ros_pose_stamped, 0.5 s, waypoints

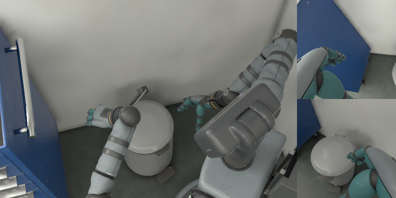R 284 -223 568, 9 57 -81, 87 -45 -22, 96, tips 15 -12 123, 21 106 124, 4 106 125, -13 107 122, -28 104 102. L 468 1 759, 0 0 -100, -100 0 0, 96, tips 15 12 123, 21 -106 124, 4 -106 125, -13 -107 122, -28 -104 102. Camera 26 383 2027, 27 -37 -89, -86 -52 -4
right_pose: {position: {x: 0.2841, y: -0.2228, z: 0.5683}, orientation: {x: -0.830, y: -0.467, z: -0.190, w: 0.238}}
right_gripper: {position: 0.0960}
right_thumb: {thumb_x: 0.0149, thumb_y: -0.0121, thumb_z: 0.1231}
right_index: {index_x: 0.0211, index_y: 0.1057, index_z: 0.1242}
right_middle: {middle_x: 0.0040, middle_y: 0.1063, middle_z: 0.1253}
right_ring: {ring_x: -0.0125, ring_y: 0.1067, ring_z: 0.1216}
right_little: {little_x: -0.0282, little_y: 0.1044, little_z: 0.1022}
left_pose: {position: {x: 0.4676, y: 0.0008, z: 0.7595}, orientation: {x: 0.708, y: -0.706, z: -0.001, w: 0.000}}
left_gripper: {position: 0.0960}
left_thumb: {thumb_x: 0.0151, thumb_y: 0.0120, thumb_z: 0.1231}
left_index: {index_x: 0.0211, index_y: -0.1057, index_z: 0.1242}
left_middle: {middle_x: 0.0040, middle_y: -0.1062, middle_z: 0.1253}
left_ring: {ring_x: -0.0125, ring_y: -0.1069, ring_z: 0.1215}
left_little: {little_x: -0.0281, little_y: -0.1044, little_z: 0.1022}

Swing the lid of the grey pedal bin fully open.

right_pose: {position: {x: 0.2576, y: -0.1440, z: 0.3970}, orientation: {x: -0.834, y: -0.231, z: -0.313, w: 0.392}}
right_thumb: {thumb_x: 0.0149, thumb_y: -0.0120, thumb_z: 0.1231}
left_pose: {position: {x: 0.4675, y: 0.0006, z: 0.7594}, orientation: {x: 0.708, y: -0.707, z: -0.001, w: 0.000}}
